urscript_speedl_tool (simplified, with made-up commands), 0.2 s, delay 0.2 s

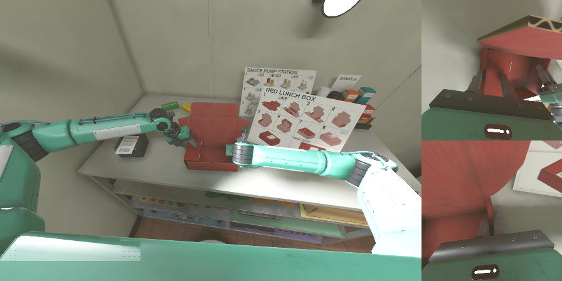R 128 551 455, 6 70 71, 100 -3 -5, 9. L -101 522 446, 42 89 16, 91 -41 -9, 42. Base. Head 3 47. Camera 599, 0 74 68, 100 0 0

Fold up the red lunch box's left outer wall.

right: speedl(in_tool([0.000, 0.000, 0.000, 0.00, 0.00, 0.00]), a=5)
right: rq_move(240)
left: speedl(in_tool([0.016, 0.000, 0.043, 0.62, 0.61, 0.19]), a=5)
left: rq_move(158)
set_base([0.000, 0.000, 0.00])
set_head([0.00, 0.00])
